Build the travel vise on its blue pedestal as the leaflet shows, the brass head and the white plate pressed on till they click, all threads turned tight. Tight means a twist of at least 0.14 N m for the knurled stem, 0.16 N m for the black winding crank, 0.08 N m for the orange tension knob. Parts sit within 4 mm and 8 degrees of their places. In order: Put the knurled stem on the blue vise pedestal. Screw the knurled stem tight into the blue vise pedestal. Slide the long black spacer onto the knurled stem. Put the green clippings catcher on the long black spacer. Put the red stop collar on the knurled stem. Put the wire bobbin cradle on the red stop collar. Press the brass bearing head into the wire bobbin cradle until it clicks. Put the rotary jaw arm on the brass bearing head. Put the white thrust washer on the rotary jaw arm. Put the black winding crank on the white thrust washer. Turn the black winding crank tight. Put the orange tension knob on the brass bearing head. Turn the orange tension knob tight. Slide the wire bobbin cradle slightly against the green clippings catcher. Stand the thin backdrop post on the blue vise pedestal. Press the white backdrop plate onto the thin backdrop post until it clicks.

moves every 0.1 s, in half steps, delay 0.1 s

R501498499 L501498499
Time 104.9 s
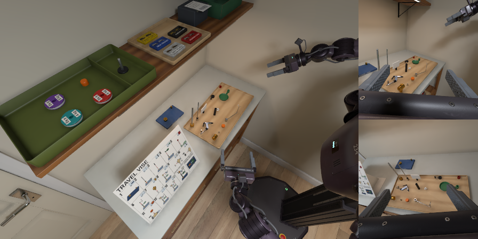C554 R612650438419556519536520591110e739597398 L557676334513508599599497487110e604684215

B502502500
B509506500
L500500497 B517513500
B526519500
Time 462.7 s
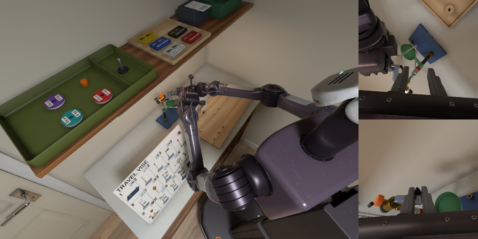C554 R476692442410536524543571556012e606651392 L491686410471581551488550414036e516692308

L503498499
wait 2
L490492508502494497503
L473486518506486492511
L458480527508478488500
L447474532509472487517
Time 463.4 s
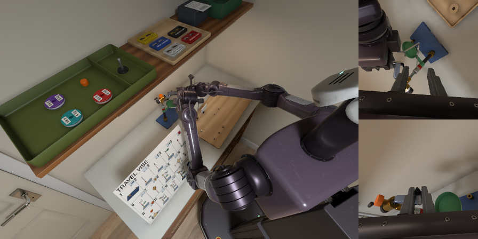C554 R476692442410536524543571556012e606651392 L488684412471581551494551415036e515691311

L443470534510470485500
L444474532511470483503
L457484531506472480500
L471494529498474477500
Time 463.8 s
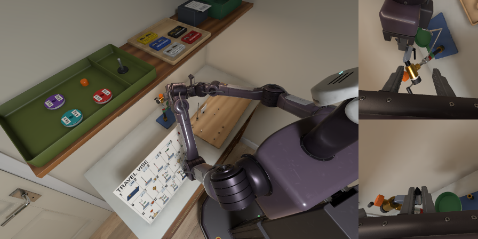C554 R476692442410536524543571556012e606651392 L475679420470581550519557420056e511685320

L486502524494476474500
L495510518490480472500
L502514518490482472500
L503516517490482472500
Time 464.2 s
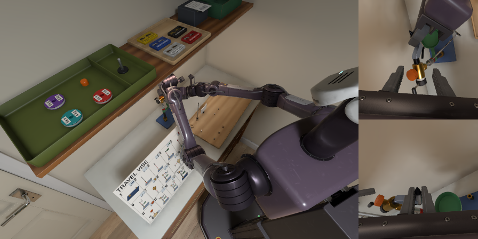C554 R476692442410536524543571556012e606651392 L470680426479588542544547423056e511678330

L504514515487482472500
L504512512487482472493
L499504504486480474500
L494494498484478477486
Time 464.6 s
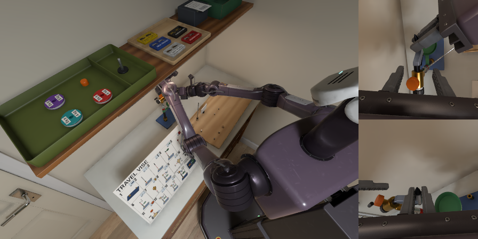C554 R476692442410536524543571556012e606651392 L470684430495595531564527428056e511669339

L492488494485476480500
L493490493485476480486
L496492495490482483500
L498492496493488488500
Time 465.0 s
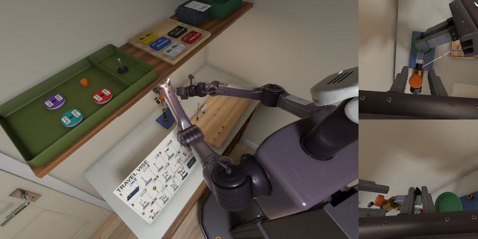C554 R476692442410536524543571556012e606651393 L468683429507598519579507439038e508659344

L502494497494494494500
hold
L504498498
hold
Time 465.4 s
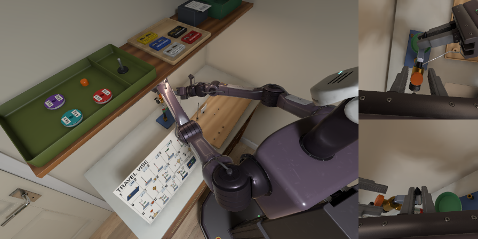C554 R476692442410536524543571556012e606651393 L468682429512598516582499443038e506655346

hold
L501498498
L499498497502500501462
L501498498
hold
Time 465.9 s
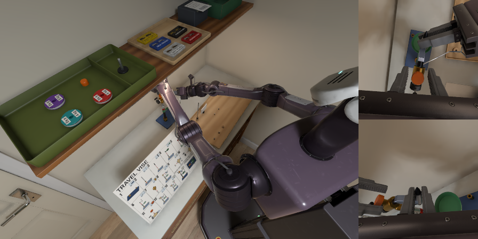C554 R476692442410536524543571556012e606651393 L467682429512598517582500443038e506655346

hold
hold
hold
L504498498500502500500
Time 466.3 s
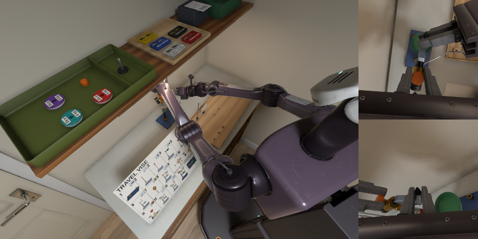C554 R476692442410536524543571556012e606651393 L467682429512598517582500443023e506655346

L504498498500510500500
L505498496499522502500
L505498496499534502500
L505498496502542501500
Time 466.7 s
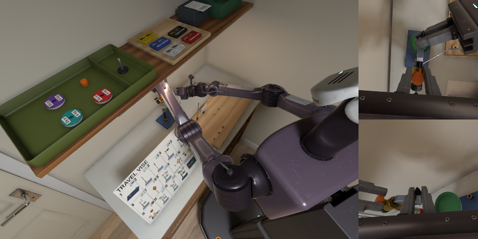C554 R476692442410536525543571555012e606651392 L467682429513598514575499434023e506654346

L503498495502544501500
L504498493502540501500
L503498495502524501500
hold
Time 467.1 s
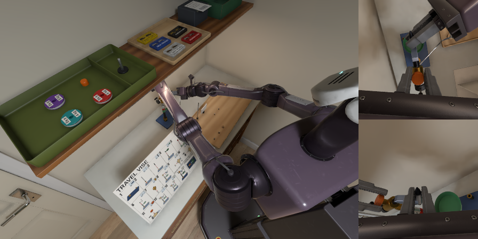C554 R476692442410536524543571556012e606651392 L468682428517598511554500416023e505651347

hold
L501498498501502503518
hold
hold
L501498498502500501500
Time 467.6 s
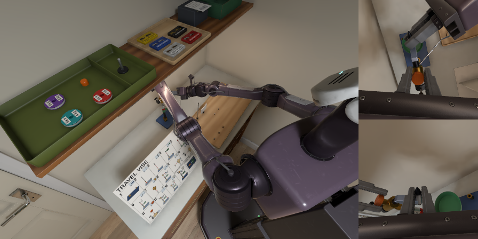C554 R476692442410536524543571555012e606651392 L468682428517598510552499415022e505650347

hold
hold
hold
hold
L506498499502500501504
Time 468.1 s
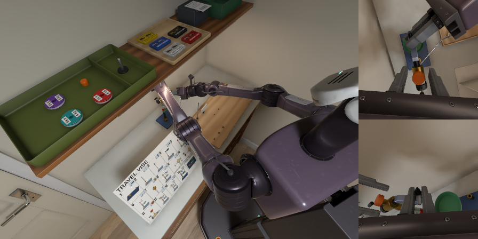C554 R476692442410536524543571556012e606651393 L467682428517598510552500415041e505650347

L511500502503502507500
L516504508504502512507
L523510516508504517500
L527510521512506522506
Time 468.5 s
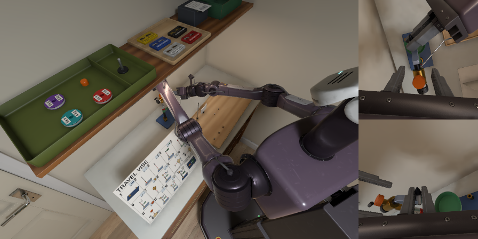C554 R476692442410536524543571556012e606651393 L469683430511599513551506414052e506653347

L528510519512506525500
L526508515512508525500
L521502495513514523500
L513494473515520520500
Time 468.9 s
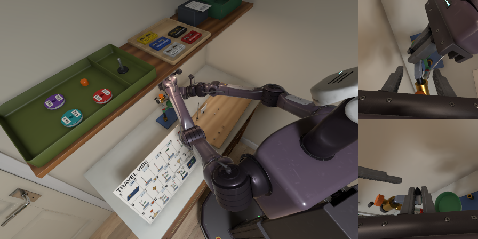C554 R476692442410536524543571556012e606651393 L475685434494597522543522412058e510662343

R503496499 L508488460514524519500
L505486453512526518503
L509488451512526518500
L515490450513524516500e525548459
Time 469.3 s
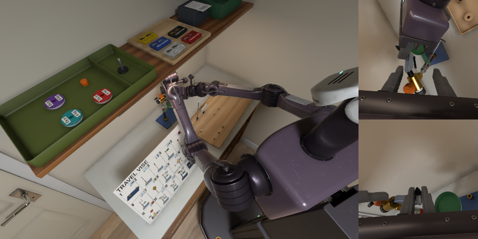C554 R476692442410536524543571556012e606651392 L476683425485593534521537410058e513675334

L526496450512520515500e531544458
L538504451509514511500
L547510455509508508500
L553514461507504504500
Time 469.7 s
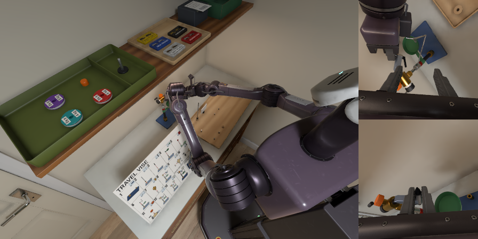C554 R476692442410536524543571556012e606651392 L482683414480587545505547412061e520686323

L546514468505502503500
L533510476503502502500
L518506488
hold
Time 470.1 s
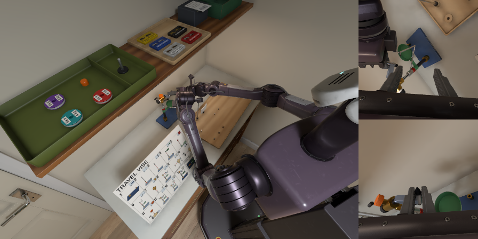C554 R476692442410536524543571556012e606651392 L491685408479585549502550414061e524692312

hold
L504498498
R503496499499502502516
hold
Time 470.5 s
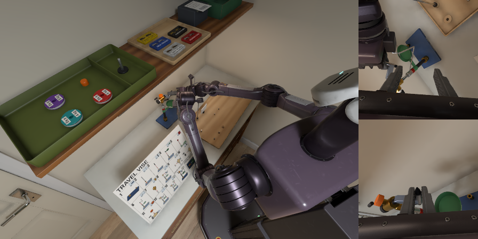C554 R476692442410536524543571556012e606651392 L491686408479585549502550413061e524693312

hold
hold
hold
L501498498
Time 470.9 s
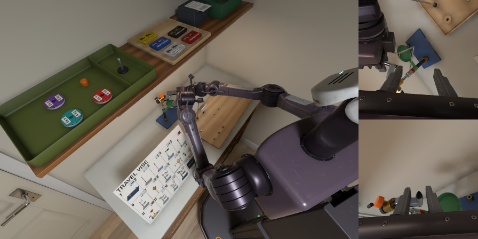C554 R476692443410535525543572555028e606651392 L491686408479585549502550413061e524693312

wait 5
R502500497
hold
R501498496
hold
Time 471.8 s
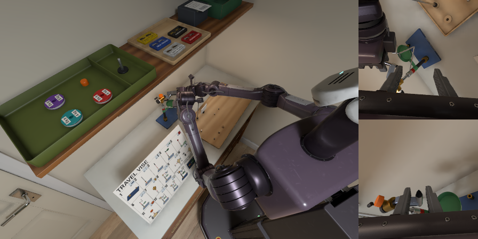C554 R476692442410535524543572555028e606652392 L491686408479585549502550413061e524693312

hold
L496482492505496496500
L488462485508490491500
L482444476512484486500
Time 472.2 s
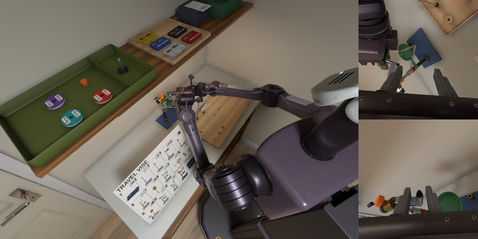C554 R476692442410535524543572555028e606652392 L490683407480584550505552415061e525693312

R505498496 L477430470515480481500
R522492493 L472424469517478478500
R541482489 L471428468519478479500
R556476485 L474438468518478481500e498486525
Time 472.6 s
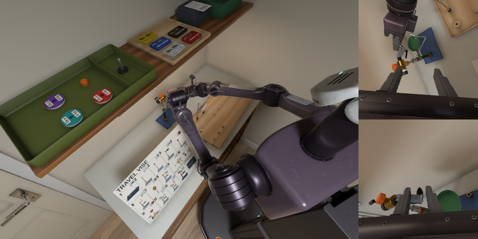C554 R478691441410535525543572555028e609652393 L484668401484580557526560424061e530690319

R561472481503500499497 L476448467518478481500e487490515
R551466481507498493500 L472458467517476478500e489494509
R534462485513496487500 L469466467517476478500e492494509
R518468483518496481500 L467476466519478479500e498496506
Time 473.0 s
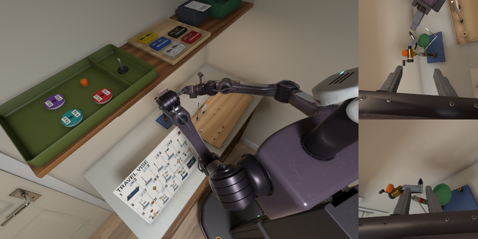C554 R490685438411537526545568558028e624651398 L478657394486574566548563439061e530688323

R510476478520496477500 L469484467519478479500e501500503
R512484472524496475500 L469486467519478479500e494502498
R515492467525494474500 L470488465516478480500e496500499
R515496467524494475500 L470492465516476480500e497500498
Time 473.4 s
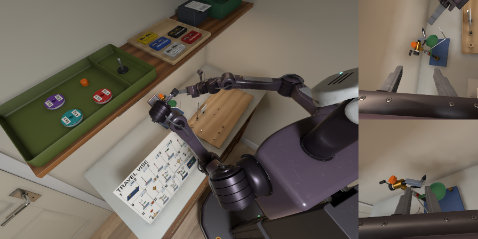C554 R493680433417548530553548570025e626644401 L470654387486566574568561458061e530687323

R514502468523496477500 L471496468519476479500e500500500
R514506468523496477500 L469498467519478479500e497500501
R515510467524496475500 L469498467517478478500e498496503
R516522470524496475500 L470496465517476478500e493498503
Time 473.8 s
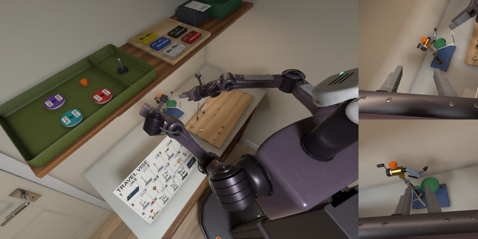C554 R496681426426556537557524578025e624638402 L463653380483558580583552480061e530687323

R513534473523496477500 L470496465518478481500e494496506
R511538481518496481500 L467496466518478481500e501492513
R508538488512498486500 L469496467517476478500e497490512
R506524494 L472498467517478478500e488494507
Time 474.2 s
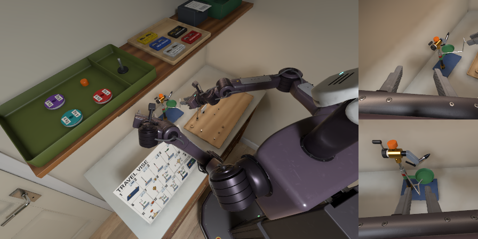C554 R498689421434561544557502582025e620635402 L456653372477549584592539502061e529686325

L470496465517478478500e491492510
L469496464517478478500e495488518
L470496465518478481500e497486519
L471496468518478481500
